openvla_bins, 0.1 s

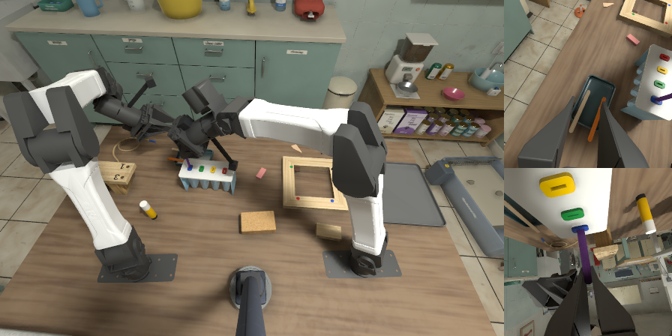R -191 -36 632, -80 27 53, -12 80 -59, 9. L -254 -140 706, 69 32 65, 15 82 -55, 36. Camera 637, 0 -60 -80

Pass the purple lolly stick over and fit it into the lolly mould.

128 130 131 128 127 129 0 128 128 128 128 128 128 122
